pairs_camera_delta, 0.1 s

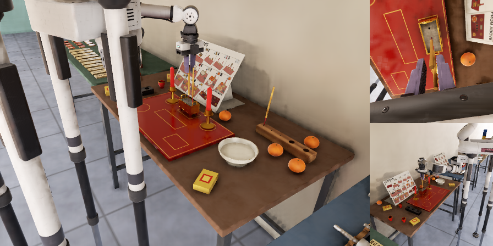R 20 -235 1208, -1 87 50, 84 -27 48, 18. Base. Camera 631, 1 -87 -50

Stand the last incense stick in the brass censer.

position x=+7 y=-31 z=-21 rotation rx=+0.0 ry=+0.0 rz=+0.1 | base forward=+0 left=+0 turn_left=+0.0
